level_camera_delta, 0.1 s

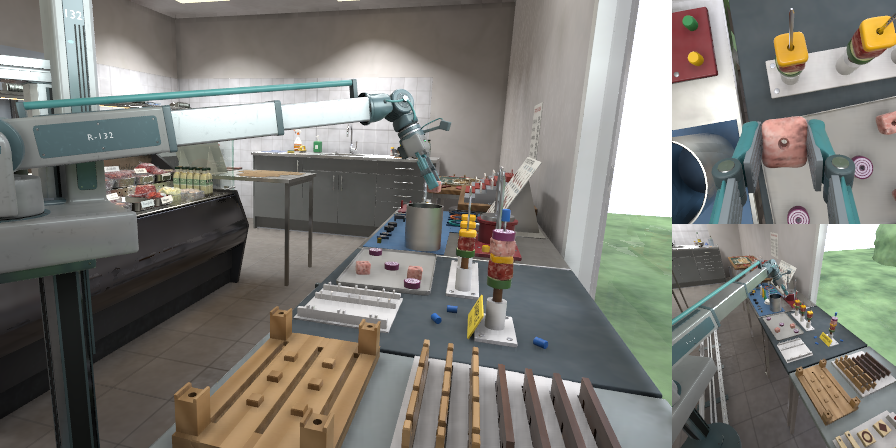R 266 125 1208, 45 87 -20, -42 1 -91, 32. Base. Camera 1167, 1 20 98, 100 -3 0

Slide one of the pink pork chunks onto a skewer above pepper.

R517446486499494500495 B500500500
